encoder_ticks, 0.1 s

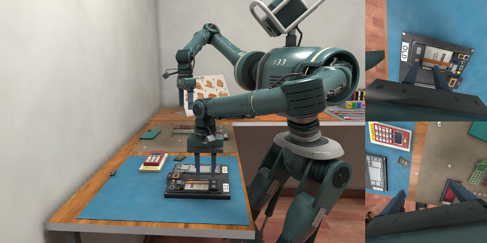R joints -26 131 28 124 -61 67 -133, 362 -263 210, 1 0 -100, 0 -100 0, 110. L joints 88 36 -101 105 -96 78 -46, 437 131 59, 1 0 -100, 90 -43 1, 37. Torso joints 385. Base. Camera 756 898 429, -30 -92 -23, -95 32 -4
1758,3540,2361,3459,1359,2807,535,110,3045,2463,901,3238,961,2941,1519,37,385,0,0,2048

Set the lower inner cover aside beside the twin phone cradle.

1758,3540,2361,3458,1359,2808,535,110,3039,2508,891,3282,948,2935,1519,37,385,0,0,2048
